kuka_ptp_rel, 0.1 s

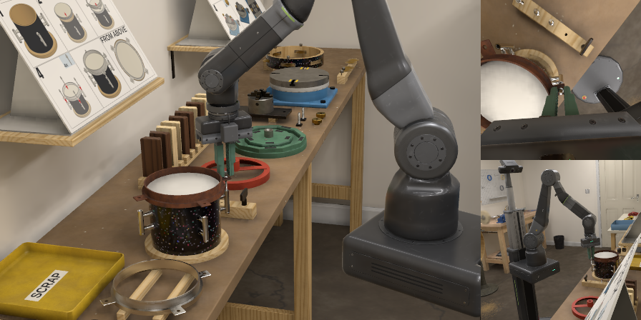R joints -29 29 101 0 49 59, 449 145 991, 0 0 -100, -50 -86 0, 10. Torso joints 509. Base. Camera -594 1350 1618, 60 -72 -36, -78 -63 -3

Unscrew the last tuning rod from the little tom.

GRIP(0.3)
